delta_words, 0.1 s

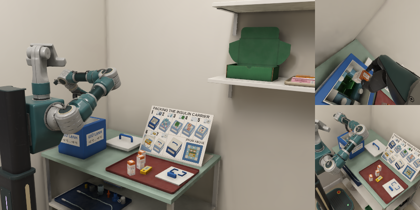R -460 408 1687, 10 99 -7, 47 1 88, 15, tips 16 25 124, 15 66 126, 6 44 64, -10 42 58, -22 41 52. Base. Camera 677, 0 22 98, 100 -2 0

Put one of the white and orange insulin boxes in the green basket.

R left 1 down 26 away 1 tipaway 0 close 14t500507499i501492498m500500500r500500500l500500500 B500500500
